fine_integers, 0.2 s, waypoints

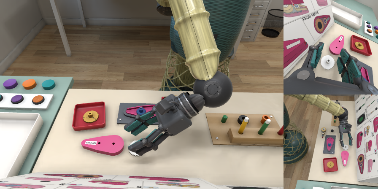R 865 -253 855, 31 -74 -60, -92 -38 0, 52. Camera 1164 -184 1311, -71 -12 -69, -17 99 -1
86455,-25263,85540,20255,-13527,10152,5201

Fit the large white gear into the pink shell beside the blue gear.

86383,-25236,84508,20215,-13449,10133,2697
